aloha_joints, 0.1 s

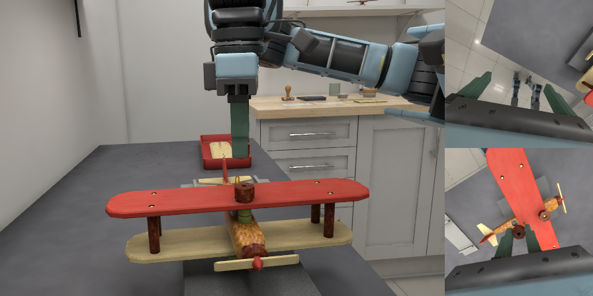R joints 139 37 -89 97 -76 99 -91, 522 -175 182, 0 0 -100, 47 88 0, 25. L joints 145 41 -90 112 -68 97 -107, 444 169 202, 0 0 -100, 0 -100 0, 110. Torso joints 323. Base. Camera 713 254 288, -35 -91 -22, -93 36 -3
[2.535, 0.724, -1.567, 1.963, -1.194, 1.699, -1.876, 1.00, 2.423, 0.638, -1.557, 1.687, -1.319, 1.726, -1.581, 0.22, 0.323, 0.000, 0.000, 0.000]

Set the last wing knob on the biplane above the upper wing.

[2.538, 0.723, -1.565, 1.961, -1.192, 1.701, -1.876, 1.00, 2.411, 0.578, -1.535, 1.592, -1.337, 1.750, -2.023, 0.18, 0.322, 0.000, 0.000, 0.000]
